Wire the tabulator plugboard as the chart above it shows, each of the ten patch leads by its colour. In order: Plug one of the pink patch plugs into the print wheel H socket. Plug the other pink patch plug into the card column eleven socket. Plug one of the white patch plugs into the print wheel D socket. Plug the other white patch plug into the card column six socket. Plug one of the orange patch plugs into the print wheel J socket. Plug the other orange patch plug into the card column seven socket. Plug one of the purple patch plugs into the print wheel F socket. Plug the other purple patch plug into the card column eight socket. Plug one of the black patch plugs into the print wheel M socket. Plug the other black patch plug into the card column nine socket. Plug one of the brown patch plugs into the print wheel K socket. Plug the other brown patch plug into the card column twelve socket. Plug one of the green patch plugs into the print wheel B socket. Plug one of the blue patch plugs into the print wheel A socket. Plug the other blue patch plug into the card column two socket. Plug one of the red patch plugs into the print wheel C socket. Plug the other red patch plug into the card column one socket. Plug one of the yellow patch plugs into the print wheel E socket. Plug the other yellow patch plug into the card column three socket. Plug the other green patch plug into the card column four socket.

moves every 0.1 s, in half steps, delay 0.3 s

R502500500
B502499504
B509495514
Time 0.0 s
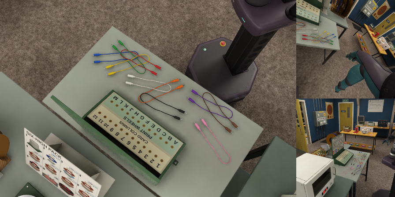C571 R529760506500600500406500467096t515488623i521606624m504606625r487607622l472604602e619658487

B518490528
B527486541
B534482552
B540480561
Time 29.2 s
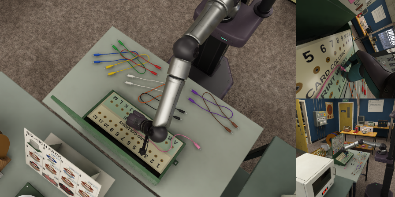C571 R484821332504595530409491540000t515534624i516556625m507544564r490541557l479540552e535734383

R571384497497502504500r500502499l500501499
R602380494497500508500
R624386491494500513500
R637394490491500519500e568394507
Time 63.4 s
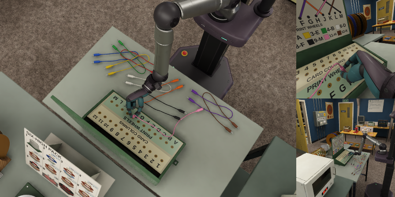C571 R480819340489555417402478498003t516532624i516554625m506546563r490543556l478542551e516715408

Rt498513496
hold
hold
hold
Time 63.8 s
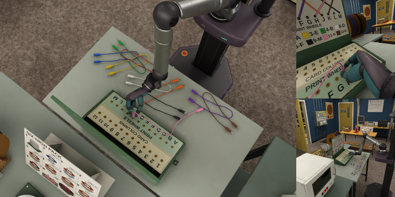C571 R480820341489555417402478498003t517532624i516554625m506546563r490543556l478542551e516715408

Rt499519494i503482492m500499500
R501506504t500522492i504479490
R501510504500500502500i503478490
R500514502499502506500t500522492
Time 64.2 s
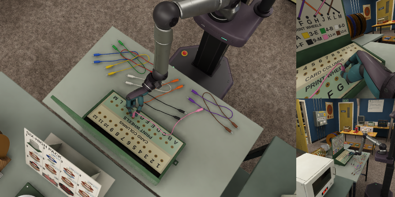C571 R480820342489555417402478498003t516532624i517554625m506545563r490543556l478542551e516715408

R500518500501502510500
R500520500501504510500
R500516500501502508500
hold
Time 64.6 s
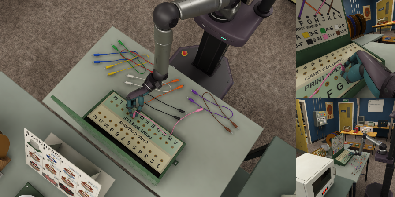C571 R480821342487554417403476499002t516532624i518554625m506545563r490543556l478542551e516718407

hold
hold
R498514500501502504500
R496520499501504506500
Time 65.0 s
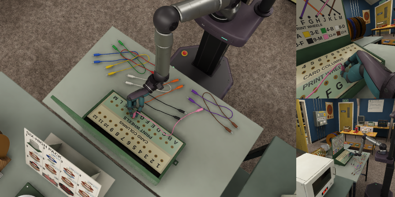C571 R480822342485553417404472500002t517532624i518554626m506545563r490543556l478542551e516720406

R496524497501504508500
R496526497501504508500
R498520500501502506500t500522492i502477489
R498520500
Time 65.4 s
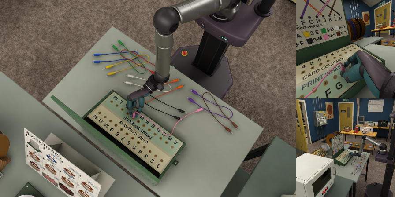C571 R480823341482552417405469501001t518533624i518554626m506545563r490543556l478542551e516722405

hold
hold
hold
hold
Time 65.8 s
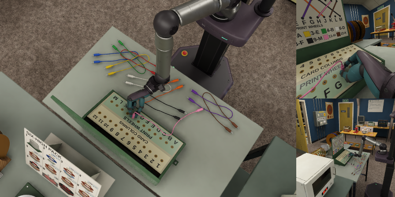C571 R480824342480551417406466502001t521533624i518555626m506545563r490543556l478542551e516724404

R498500498503498492500
R498488500504496484500
R496486499
R498488502t498516495i502483493
R498490502501500496500t501506498i501494498
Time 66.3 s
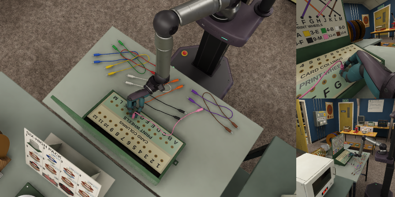C571 R480823342483553417405469501001t520533624i518554626m506545563r490543556l478542551e516722405

Rt502500500i500501500
Rt502498500i499503500
Rt502497499i499506500
Rt499496500i498510500m500499505r500498503l500498504
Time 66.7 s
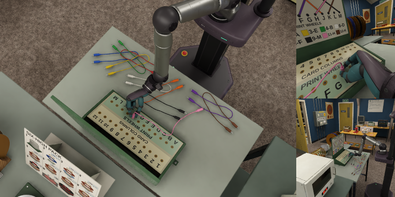C571 R480823341485555418404473499004t518530624i518555626m506545563r490543556l478542551e516719406

Rt497496500m500499506r500497504l500499503
Rt496498500m500499504r500498506l501498506
Rt497502500i499501500m500500506l501500503
Rt498504500m500500505l500500503
